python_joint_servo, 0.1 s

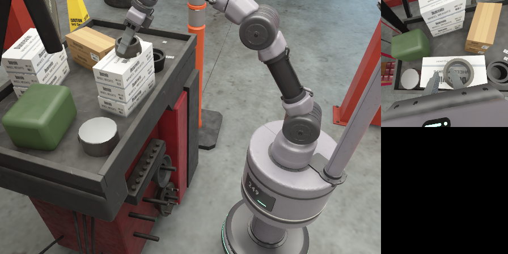R joints 55 27 49 -17 93 141, 413 -465 1182, 40 -26 -88, -67 -74 -9, 32. Torso joints 8. Camera 753 394 1686, -42 -59 -69, -82 57 1
arm.servo_j([0.960, 0.468, 0.859, -0.299, 1.619, 2.456])
arm.gripper.move(0.032)
torso.move(0.008)

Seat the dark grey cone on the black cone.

arm.servo_j([0.958, 0.456, 0.895, -0.287, 1.586, 2.467])
